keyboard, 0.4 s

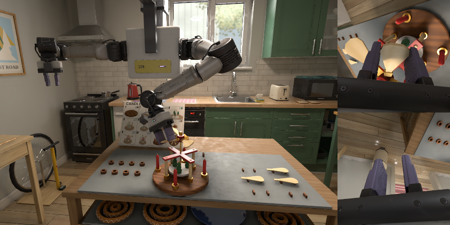R -560 73 946, 0 100 -1, 95 0 31, 28. L -13 283 728, 35 87 -35, -71 49 51, 41. Base. Camera 1360, 0 23 97, 100 1 0

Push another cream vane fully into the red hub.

L> z11
